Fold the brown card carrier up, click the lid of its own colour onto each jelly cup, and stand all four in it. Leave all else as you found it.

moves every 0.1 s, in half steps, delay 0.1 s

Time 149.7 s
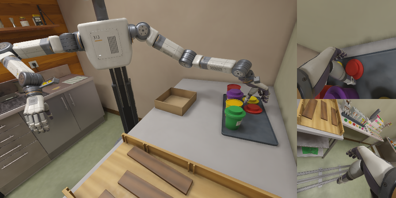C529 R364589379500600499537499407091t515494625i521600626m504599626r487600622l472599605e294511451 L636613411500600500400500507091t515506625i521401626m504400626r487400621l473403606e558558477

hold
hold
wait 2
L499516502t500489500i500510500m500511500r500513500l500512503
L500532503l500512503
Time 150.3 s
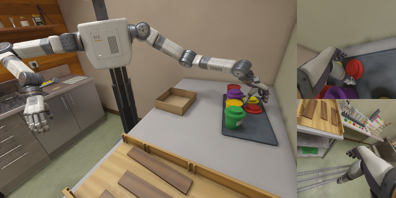C529 R364589379500600499537499407091t515494625i521600626m504599626r487600622l472599605e294511451 L636614412500600500400500507085t515503625i521404626m504403626r487403622l473407608e558558477

L499544502t500490499i500509499m500511499r500512500l500509502
L501542498t500491499i500508499m500510499l499500499
L500528500t500496500i500508500m500505500r500505500l499497498
L500512500t500495500m500505500r500504500l499496498
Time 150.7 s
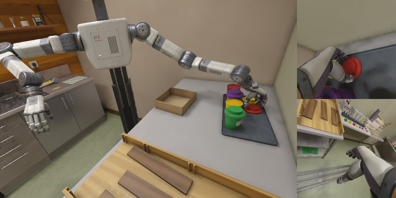C529 R364589379500600499537500407091t515494625i521600626m504599626r487600622l472599605e294511451 L636622412500600500400500507059t515491624i521417625m504417625r487416621l474418611e556560475

Lt500496500i500502500m500501500l499499498
Lt500484499i500506500m500504500
Lt501475496i500512498m500506499r500505500l499503498
L500480503t501479496e511492512
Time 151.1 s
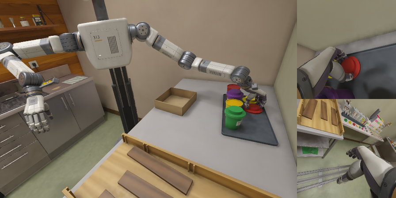C529 R364589379500600499537499407091t515494625i521600626m504599626r487600622l472599605e294511451 L636622412500600500400500507052t515485624i521419626m504418625r488420622l473419609e556560475

L499444507t501484498i500511499m500507499r500506500l500505500e518482528
L500406513t501491499i500508499m500505499l500503500e524472542
L496386517t501495500i500506500m500504500e526466546
L493384526t500497500i500504500m500503500
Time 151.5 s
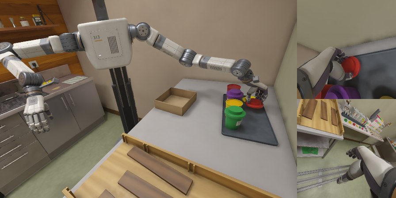C529 R364589379500600499537499407091t515494625i521600626m504599626r487600622l472599605e294511451 L636607414500600500400500506049t515484624i521420625m504420625r488425622l473423609e560556482

L489392541502500501500t500498500i500503500m500502500
L484416565t500498500i500502500m500501500
L475450590t500499500i500501500
L473478608t500499500
